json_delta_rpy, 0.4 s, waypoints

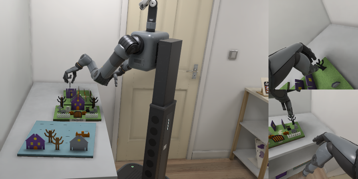R 430 -110 77, -10 52 -85, 99 2 -10, 96, tips 17 -13 122, 29 106 123, 6 107 125, -18 107 121. L 640 146 109, 3 5 -100, -78 -62 -6, 19, tips 17 -29 124, 25 -65 124, 6 -64 124, -13 -42 61. Base. Camera -811 1639 764, 47 -82 -32, -85 -52 9

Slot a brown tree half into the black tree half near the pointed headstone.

{"right": {"position": {"x": -0.1, "y": 0.4, "z": 0.0}, "rotation": {"roll": -0.1, "pitch": -0.1, "yaw": -0.1}, "thumb": {"thumb_x": 0.0, "thumb_y": 0.1, "thumb_z": 0.0}}, "left": {"position": {"x": -26.9, "y": 74.6, "z": 37.0}, "rotation": {"roll": 0.1, "pitch": 0.3, "yaw": 7.0}, "grip": 0.21, "thumb": {"thumb_x": 0.3, "thumb_y": 0.5, "thumb_z": 0.0}, "index": {"index_x": 0.3, "index_y": -0.6, "index_z": 0.0}, "middle": {"middle_x": 0.0, "middle_y": -1.1, "middle_z": 0.0}, "ring": {"ring_x": 0.0, "ring_y": 1.0, "ring_z": 5.0}}}
